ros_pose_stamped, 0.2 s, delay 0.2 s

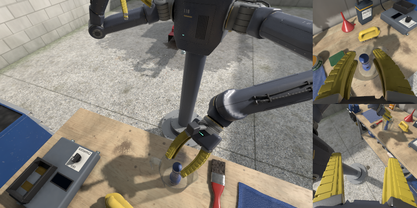R 322 -198 431, 22 74 -63, 89 -42 -18, 110. L 764 254 174, 77 -25 -59, -32 -95 0, 45. Camera 907 301 636, -52 -40 -75, -56 83 -5
right_pose: {position: {x: 0.3222, y: -0.1982, z: 0.4312}, orientation: {x: -0.783, y: -0.450, z: -0.310, w: 0.296}}
right_gripper: {position: 0.1101}
left_pose: {position: {x: 0.7645, y: 0.2544, z: 0.1741}, orientation: {x: 0.879, y: -0.144, z: 0.450, w: 0.071}}
left_gripper: {position: 0.0450}

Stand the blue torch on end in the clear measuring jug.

right_pose: {position: {x: 0.3220, y: -0.1981, z: 0.4312}, orientation: {x: -0.784, y: -0.450, z: -0.310, w: 0.295}}
left_pose: {position: {x: 0.7095, y: 0.2735, z: 0.2372}, orientation: {x: 0.879, y: -0.143, z: 0.449, w: 0.073}}
left_gripper: {position: 0.0972}
